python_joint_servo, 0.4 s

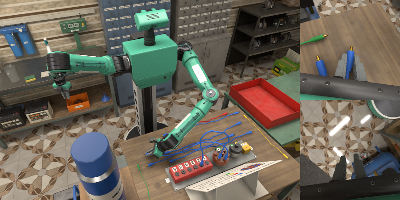R joints 136 45 78 126 76 55 40, -37 -618 239, 1 0 -100, 50 87 0, 17. L joints 71 1 -105 69 118 -49 107, 498 -200 33, -35 -54 -76, -84 55 0, 15. Torso joints 703. Base. Camera 1209 -429 1128, -72 26 -65, 36 93 -3
right.servo_j([2.371, 0.784, 1.355, 2.207, 1.320, 0.961, 0.692])
right.gripper.move(0.017)
left.servo_j([1.246, 0.017, -1.839, 1.201, 2.066, -0.853, 1.876])
left.gripper.move(0.015)
torso.move(0.703)
base.move(0.000, 0.000, 0.000)

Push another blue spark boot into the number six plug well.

right.servo_j([2.371, 0.782, 1.351, 2.208, 1.317, 0.964, 0.692])
left.servo_j([1.467, -0.170, -1.986, 1.057, 1.970, -1.055, 1.917])
left.gripper.move(0.000)
torso.move(0.702)
